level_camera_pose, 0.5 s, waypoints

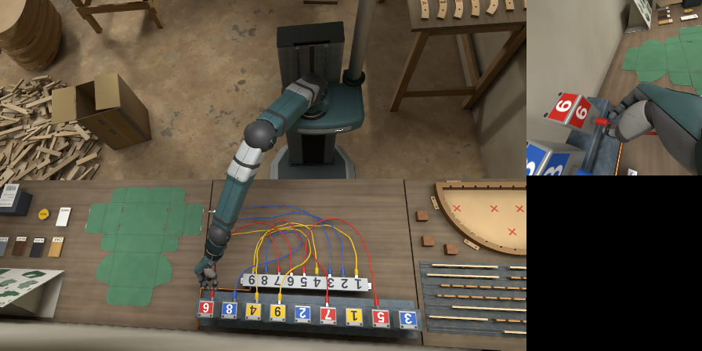R -360 1231 72, 22 61 -76, -92 39 4, 5, tips 15 33 124, 16 61 125, 7 43 72. Base. Camera 1388, -13 92 37, 99 14 0
R410808268522561424408539504005t500500500i500500500m500500500 B500500500

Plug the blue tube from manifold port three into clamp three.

R408795283520569430403526497013t500494500i499505500m500500501
